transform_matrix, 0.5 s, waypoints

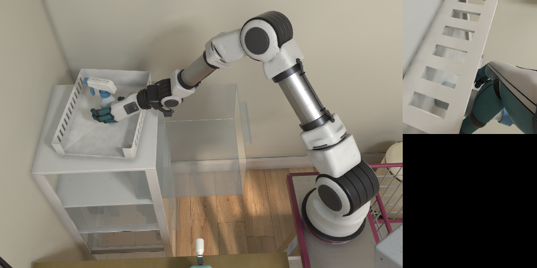R 932 -488 278, 68 -60 -41, 67 75 1, 88, tips 15 -5 124, 21 98 126, 4 98 126, -13 99 122. Camera 637 414 1260, 0 -62 -78, -100 4 -2
matrix: -0.302 0.666 0.682 0.932 0.281 0.746 -0.604 -0.488 -0.911 0.010 -0.412 0.278; gripper: 0.088; thumb: 0.015 -0.005 0.124; index: 0.021 0.098 0.126; middle: 0.004 0.098 0.126; ring: -0.013 0.099 0.122

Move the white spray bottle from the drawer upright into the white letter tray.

matrix: -0.302 0.666 0.682 0.921 0.281 0.746 -0.604 -0.480 -0.911 0.010 -0.413 0.285; gripper: 0.089; middle: 0.004 0.099 0.125; ring: -0.013 0.099 0.121
